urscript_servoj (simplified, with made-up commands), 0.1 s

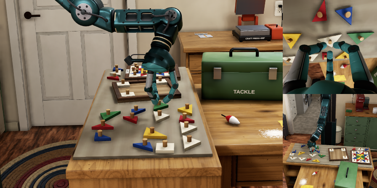R joints 7 40 49 -36 -109 -66, 541 -122 975, 0 -1 -100, 61 79 -1, 22, tips 0 -19 152, 17 10 152, -17 10 152. Torso joints 845. Base. Camera 524 -1511 1407, -3 96 -29, 100 2 -3
servoj([0.1265, 0.7029, 0.8621, -0.6319, -1.8990, -1.1461])
rq_move(218)
set_thumb([0.000, -0.019, 0.152])
set_index([0.017, 0.010, 0.152])
set_middle([-0.017, 0.010, 0.152])
set_torso([0.845])
set_base([0.000, 0.000, 0.0000])

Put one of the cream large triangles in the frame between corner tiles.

servoj([0.1263, 0.7085, 0.8242, -0.6259, -1.8726, -1.1268])
set_index([0.016, 0.009, 0.152])
set_middle([-0.016, 0.009, 0.152])
set_base([0.000, 0.000, 0.0003])
